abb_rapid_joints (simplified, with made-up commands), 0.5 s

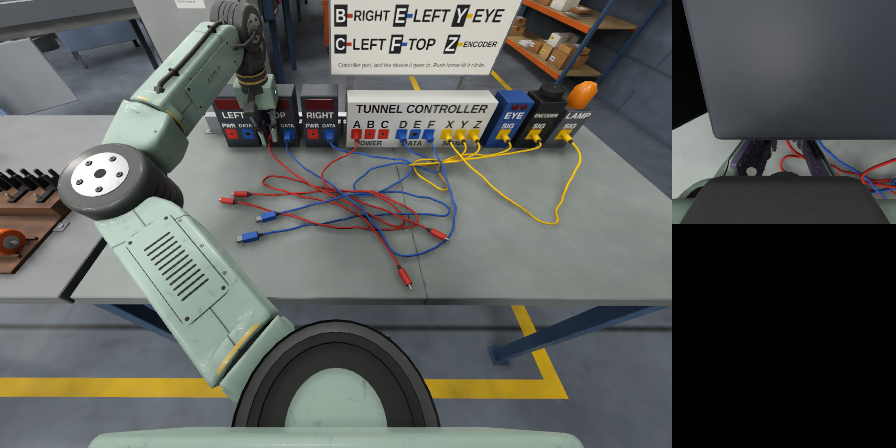R joints -55 102 78 72 -96 -97 -19, 831 180 59, 14 0 -99, -1 -100 0, 13. Torso joints 565. Base. Head 0 52. Camera 232 0 428, 62 0 -78, 0 -100 0
MoveAbsJ [-54.6,102.3,78.4,72.0,-95.8,-96.7,-18.9], v10, fine, tool0;
g_MoveTo 13.2;
Set_torso [564.9];
Set_base [0.0,0.0,0.0];
Set_head [0.0,51.7];

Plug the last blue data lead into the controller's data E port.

MoveAbsJ [-54.7,102.5,78.3,72.0,-96.1,-97.3,-18.9], v10, fine, tool0;
g_MoveTo 27.9;
Set_base [0.1,0.0,0.0];
